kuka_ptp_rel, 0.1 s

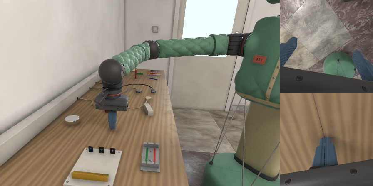R joints 85 28 -89 72 86 -87 -8, 959 -142 23, 1 0 -100, 79 -61 0, 0. L joints 95 59 -86 97 93 -98 38, 802 410 195, 0 0 -100, 0 -100 0, 110. Torso joints 558. Camera 1184 387 365, -51 -79 -34, -85 53 3

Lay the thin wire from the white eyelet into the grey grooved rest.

R: PTP_REL {A1 0.01, A2 0.87, A3 0.13, A4 1.07, A5 -0.03, A6 -0.15, A7 0.19}
